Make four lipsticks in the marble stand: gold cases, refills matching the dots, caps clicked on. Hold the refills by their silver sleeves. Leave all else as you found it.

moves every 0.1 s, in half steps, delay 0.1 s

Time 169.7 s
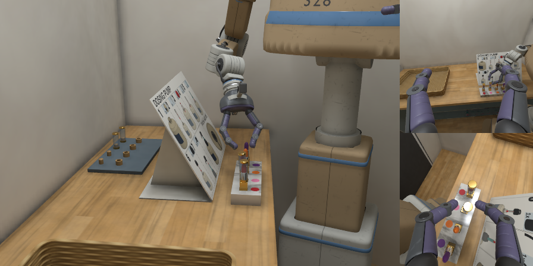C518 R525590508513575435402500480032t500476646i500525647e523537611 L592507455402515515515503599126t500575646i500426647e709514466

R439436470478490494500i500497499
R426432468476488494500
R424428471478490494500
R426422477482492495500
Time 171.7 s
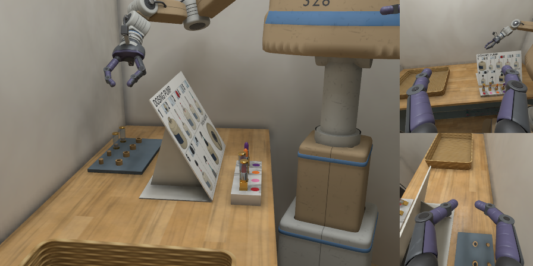C518 R442555530492559419401501511030t500476646i500523646e492512618 L591507455402515515515503599126t500575646i500426647e709514466

R456572567503522502500
R463574571504522500500
R471572573505522498500
R476568576505522498500
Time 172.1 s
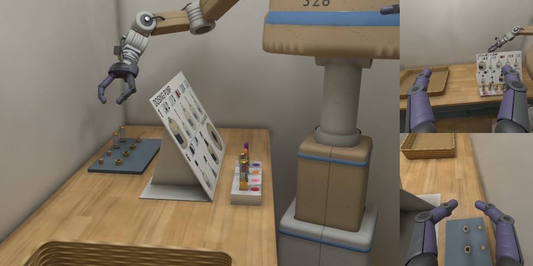C518 R432570544480560423403501526030t500476646i500523646e496516619 L591507455402515515515503599126t500575646i500426647e709514466

R482564582507524499500
R484560585507524499500
R488558592507526499500
R488552592506524497500
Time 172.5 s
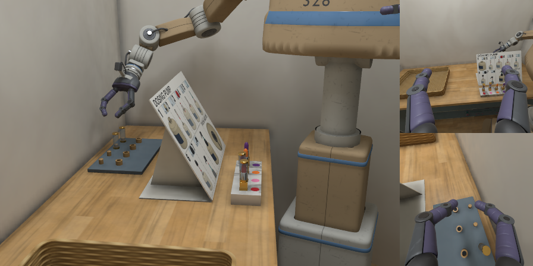C518 R427585562468563430409500542030t500476646i500523646e500519619 L591507455402515515515503599126t500575646i500426647e709514466

R490548588506524497500
R492546580506522497500
R493544565505518498500
R496540548505512498500
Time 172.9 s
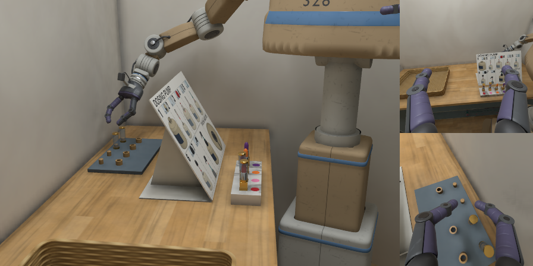C518 R425595580459567438417501556030t500476646i500523646e502520619 L591507455402515515515503599126t500575646i500426647e709514466

R498532529
R499522513503504499500
R500510504
hold
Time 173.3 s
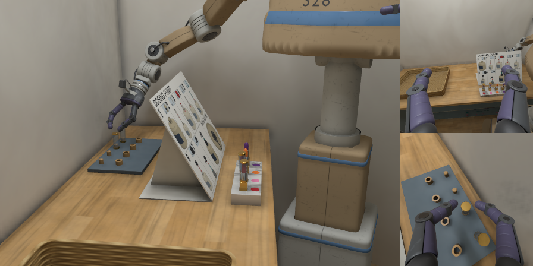C518 R424602586457568441420500560030t500476646i500523646e500522617 L591507455402515515515503599126t500575646i500426647e709514466

hold
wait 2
R503496499
R504496497
hold
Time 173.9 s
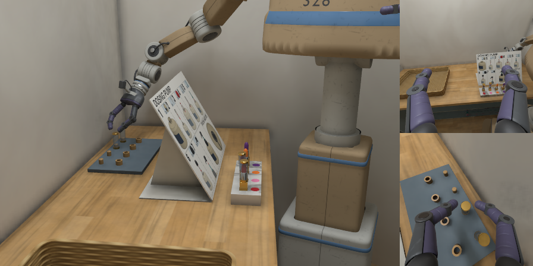C518 R424602585456569442420500560030t500476646i500523646e500522617 L591507455402515515515503599126t500575646i500426647e709514466

hold
hold
R503506502
R503514502
R502520501
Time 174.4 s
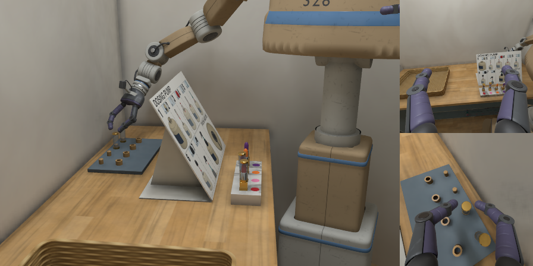C518 R424603585457569442420500560030t500476646i500523646e500522617 L591507455402515515515503599126t500575646i500426647e709514466

R502524501
R502518501
R503512499
hold
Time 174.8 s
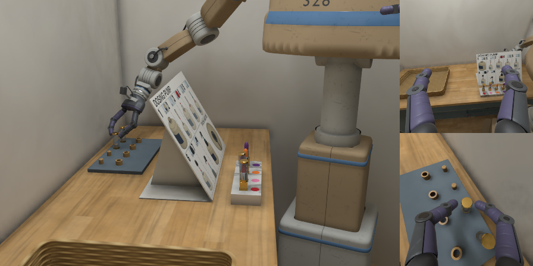C518 R424608585456568442420500560030t500476646i500523646e497524614 L591507455402515515515503599126t500575646i500426647e709514466

hold
hold
R502500501t500505500i500496500
R500502500
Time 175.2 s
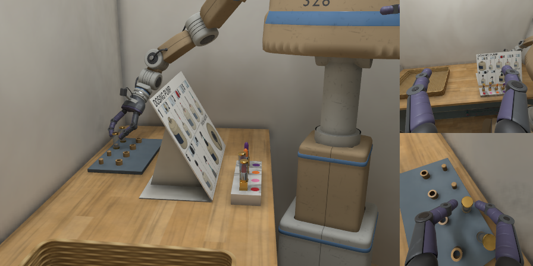C518 R425609585457569442420500560030t500476646i500523646e497524613 L591507455402515515515503599126t500575646i500426647e709514466

R500500500
Rt500505500i500496500
Rt500505500i500496500
hold
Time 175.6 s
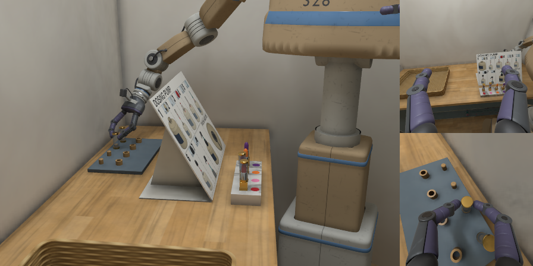C518 R424609585456569442420500560020t500483646i500519646e497525613 L591507455402515515515503599126t500575646i500426647e709514466

Rt500501500i500499500
R502496501t500505498i500491497
R502488501t500511495i500482493
R502476501t500515493i500478490
R503466499
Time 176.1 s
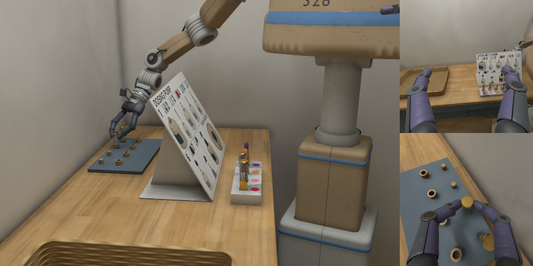C518 R424608585457569442420500560016t500484646i500517646e497524613 L591507455402515515515503599126t500575646i500426647e709514466

R503460495497500501500i500478491
R501446478496494503500t500514494
R500434459495488504500
R500428438493482505500
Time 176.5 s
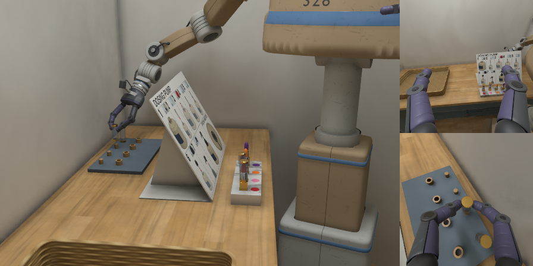C518 R424600583457568440419500559015t500485645i500516646e501522617 L591507455402515515515503599126t500575646i500426647e709514466

R502430423490480506500e495482509
R504432415487478507500e489486503
R509430414487476507500
R515426419485476506500
